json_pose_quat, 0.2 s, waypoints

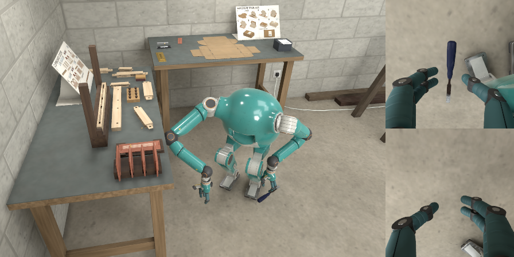R 456 -119 231, 1 -3 -100, -70 -71 1, 41, tips 0 -30 146, 12 29 147, -12 28 146. L 135 210 201, 0 0 -100, -39 -92 0, 44, tips 0 32 145, 12 -30 147, -12 -30 147. Base. Camera 1679 409 1703, -73 -37 -57, -46 89 1
{"right": {"position": [0.456, -0.119, 0.231], "rotation": [0.011, 0.926, -0.378, 0.011], "gripper": 0.041, "thumb": [0.000, -0.030, 0.146], "index": [0.012, 0.029, 0.147], "middle": [-0.012, 0.028, 0.146]}, "left": {"position": [0.135, 0.210, 0.201], "rotation": [0.001, -0.980, 0.199, 0.001], "gripper": 0.044, "thumb": [0.000, 0.032, 0.145], "index": [0.012, -0.030, 0.147], "middle": [-0.012, -0.030, 0.147]}, "base": [0.000, 0.000, 0.000]}

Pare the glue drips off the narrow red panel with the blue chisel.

{"right": {"position": [0.456, -0.118, 0.231], "rotation": [0.011, 0.923, -0.384, 0.010], "gripper": 0.042}, "left": {"position": [0.140, 0.205, 0.175], "gripper": 0.046, "thumb": [0.000, 0.032, 0.146]}, "base": [0.001, 0.000, 0.000]}
